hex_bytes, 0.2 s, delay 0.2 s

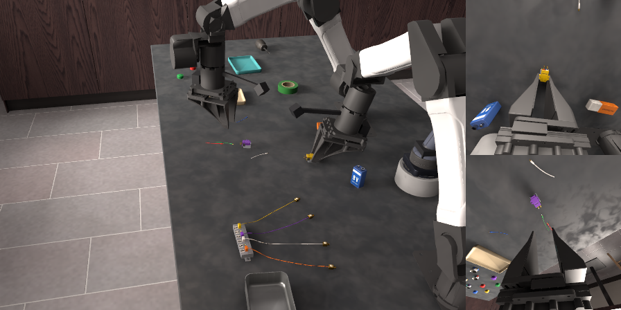R -4 531 918, -1 100 1, -40 0 -92, 32. L 201 584 846, -23 97 -2, 1 2 100, 17. Camera 599, 1 57 82, 100 -1 0

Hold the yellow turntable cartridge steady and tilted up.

7FA8068018008008009DF8107EB7B08257F87FAD3D
